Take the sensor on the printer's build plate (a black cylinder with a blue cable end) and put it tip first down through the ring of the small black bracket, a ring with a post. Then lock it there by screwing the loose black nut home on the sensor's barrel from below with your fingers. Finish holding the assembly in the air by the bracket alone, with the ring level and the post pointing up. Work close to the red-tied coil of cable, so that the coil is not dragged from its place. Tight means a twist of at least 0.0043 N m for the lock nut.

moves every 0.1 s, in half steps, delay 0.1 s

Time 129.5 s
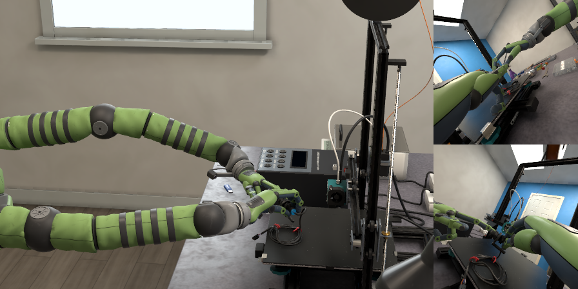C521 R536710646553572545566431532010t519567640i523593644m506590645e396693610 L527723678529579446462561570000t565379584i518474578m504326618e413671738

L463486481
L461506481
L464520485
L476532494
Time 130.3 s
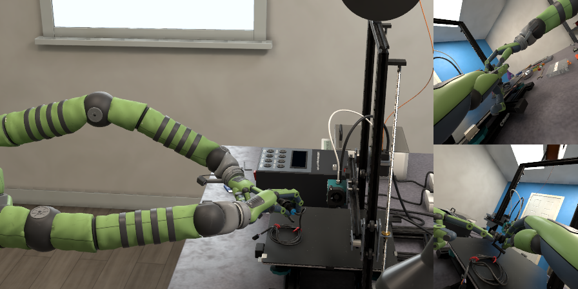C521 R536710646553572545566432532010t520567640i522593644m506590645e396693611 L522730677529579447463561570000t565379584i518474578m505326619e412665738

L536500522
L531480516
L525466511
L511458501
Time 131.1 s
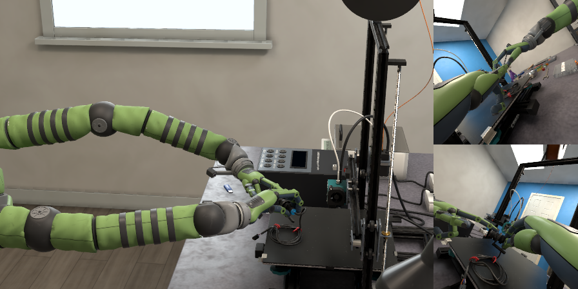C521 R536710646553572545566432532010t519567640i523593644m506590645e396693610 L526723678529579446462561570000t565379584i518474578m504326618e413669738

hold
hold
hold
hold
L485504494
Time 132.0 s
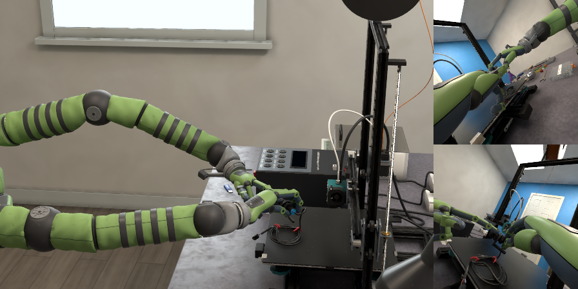C521 R536710646553572545566432532010t520567640i523593644m506590645e396693610 L521725675530579446462561569000t565379584i518474578m504326618e410662737

L503540510
L518532516
L529518520
L533500522
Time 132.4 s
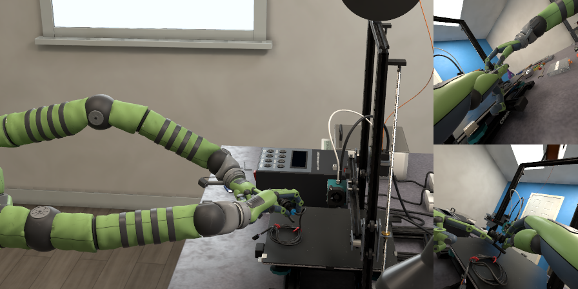C521 R536710646553572545566432532010t520567640i522593644m506590645e396693611 L524731677529579446462561569000t565379584i518474578m504327619e413668738

L534482519
L525466511
L513458503
L496456493
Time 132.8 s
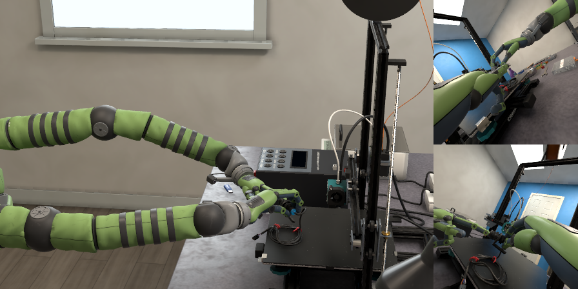C521 R536710646553572545566432532010t520567640i522593644m506590645e396693610 L528727679529579446461561569000t565379584i518474578m504327619e414674738

L483458486
L472470482
L462486479
L462506482e487460487
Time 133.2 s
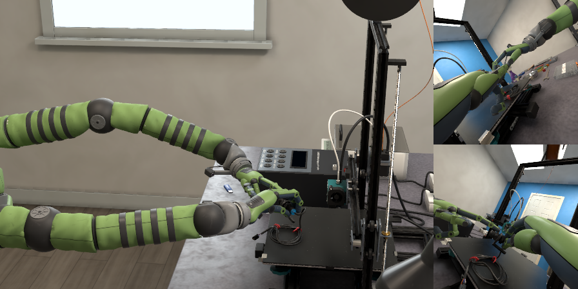C521 R536710646553572545566432532010t519567640i522593644m506590645e396693610 L525722677529579446461561569000t565379584i518474578m504326618e412666738

L464520485
L478534495
L488538502
L503540510
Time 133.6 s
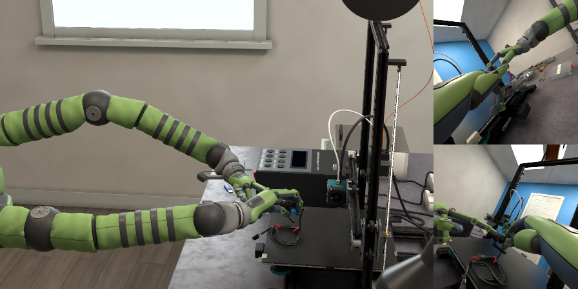C521 R536710646553572545566432532010t520567640i522593644m506590645e396693611 L521727675529579446462561569000t565379584i518474578m505326618e411663737

L517532517
L529516520
L536500522
L532482517
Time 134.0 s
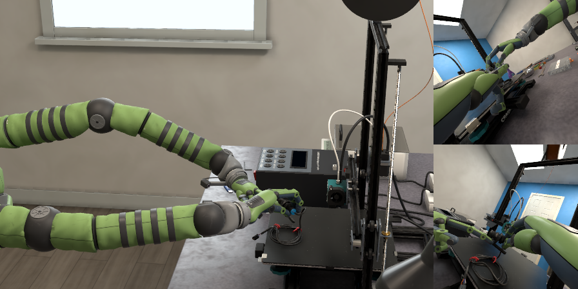C521 R536710646553572545566432532010t520567640i522593644m506590645e396693610 L525731678529579446462561569000t565379584i518474578m504326619e413671738

L525468511
L510458502
L498454494
L483460486
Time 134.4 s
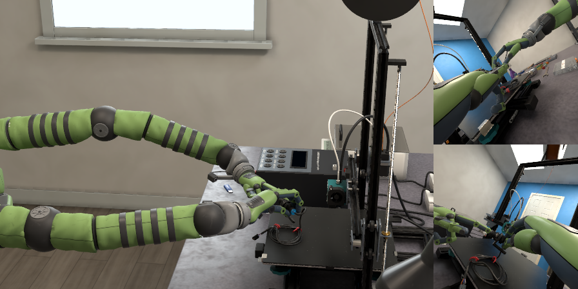C521 R536710646553572545566432532010t520567640i522593644m506590645e396693610 L528725678529579446461561569000t565379584i518474578m504327619e414673738

L471470480
L462488479
L461504481
L466520487
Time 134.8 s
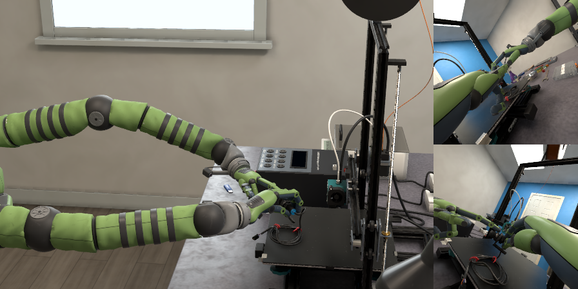C521 R536710646553572545566432532010t520567640i522593644m506590645e396693610 L523723675530579446462561569000t565379584i518474578m504326618e411664737

L476532494e498498491
L488538502
L502540509
L518532516
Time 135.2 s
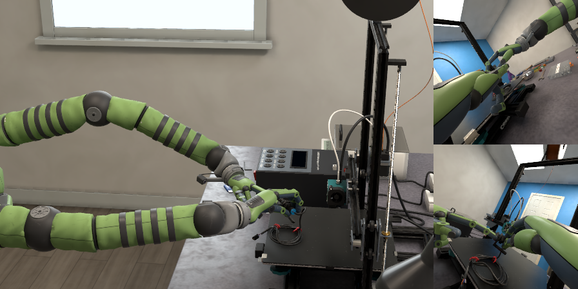C521 R536710646553572545566432532010t520567640i522593644m506590645e396693611 L521729675529579446462561569000t565379584i518474578m505326618e411664736

L531518521
L535500520
L534482519
L523466509
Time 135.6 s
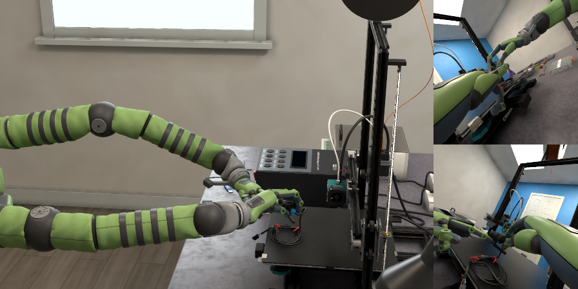C521 R536710646553572545566432532010t520567640i522593644m506590645e396693610 L527730678529579446462561569000t565379584i518474578m504327619e414673738

L511458504
L495456494
L483460486
L472472482
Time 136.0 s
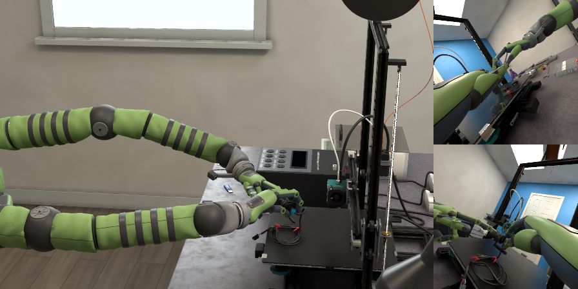C521 R536710646553572545566432532010t520567640i522593644m506590645e396693610 L528724678529579446461561569000t565379584i518474578m504326619e413671738

L463486481
L462504482
L464520485
L476534494
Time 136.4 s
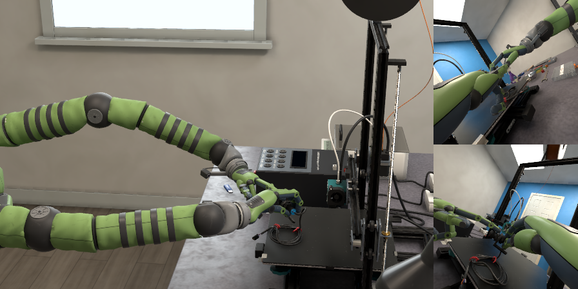C521 R536710646553572545566432532010t519567640i523593644m506590645e396693610 L522724675530579446461561569000t565379584i518474578m504326618e411663737

L488540502
L503538510
L517532517
L531516521
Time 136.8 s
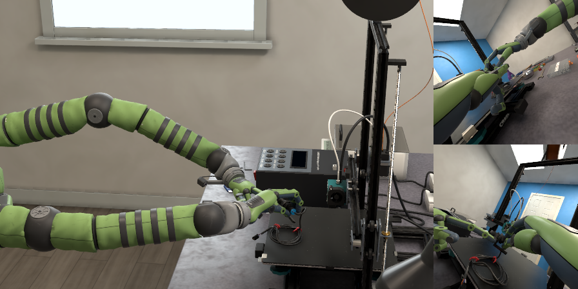C521 R536710646553572545566432532010t520567640i522593644m506590645e396693611 L522730675529579446462561569000t565379584i518474578m505327619e412666737

L536502522500500500500
L533482514
L523468509
L510456502
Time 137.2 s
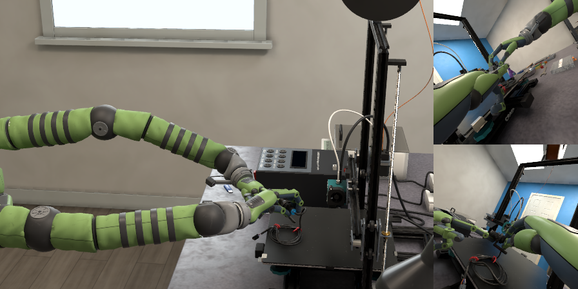C521 R536710646553572545566432532010t520567640i522593644m506590645e396693610 L528729678529579446462561569000t565379584i518474578m504327619e414675738

L498454494
L483460486e491464486
L472470482e488452482
L474482485e489462486
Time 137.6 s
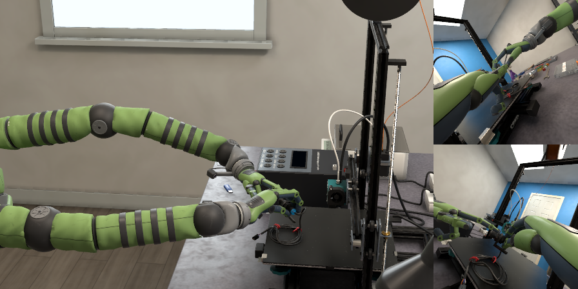C521 R536710646553572545566432532010t520567640i522593644m506590645e396693610 L527723676529579446462561569000t565379584i518474578m504326619e413670737

hold
hold
hold
hold
L486502496
